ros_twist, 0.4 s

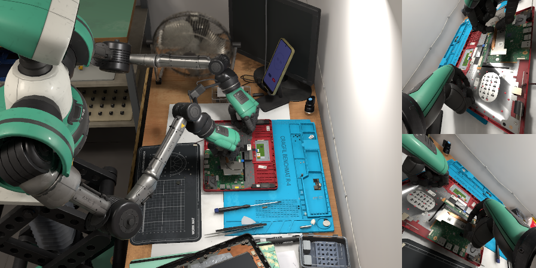R 486 87 48, -1 1 -100, 100 0 -1, 0, tips 17 36 106, 19 54 109, 7 45 63, -10 42 56, -22 42 51. L 541 238 8, 1 0 -100, -67 75 -1, 1, tips 17 -35 106, 18 -59 108, 6 -44 74, -10 -40 66, -22 -39 60. Base. Camera 446 -1099 1246, -2 73 -68, 100 -3 -6

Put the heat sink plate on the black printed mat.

right_twist: {linear: {x: -0.066, y: 0.006, z: 0.038}, angular: {x: 0.00, y: 0.00, z: 0.00}}
right_gripper: {position: 0.000}
right_thumb: {thumb_x: 0.000, thumb_y: 0.000, thumb_z: 0.000}
right_index: {index_x: 0.000, index_y: 0.000, index_z: 0.000}
right_middle: {middle_x: 0.000, middle_y: 0.000, middle_z: 0.000}
right_ring: {ring_x: 0.000, ring_y: 0.000, ring_z: 0.000}
right_little: {little_x: 0.000, little_y: 0.000, little_z: 0.000}
left_twist: {linear: {x: 0.000, y: 0.000, z: 0.000}, angular: {x: 0.00, y: 0.00, z: 0.00}}
left_gripper: {position: 0.002}
left_thumb: {thumb_x: 0.000, thumb_y: 0.000, thumb_z: 0.000}
left_index: {index_x: 0.000, index_y: 0.000, index_z: 0.000}
left_middle: {middle_x: 0.000, middle_y: 0.000, middle_z: 0.000}
left_ring: {ring_x: 0.000, ring_y: 0.000, ring_z: 0.000}
left_little: {little_x: 0.000, little_y: 0.000, little_z: 0.000}
cmd_vel: {linear: {x: 0.000, y: 0.000}, angular: {z: 0.000}}
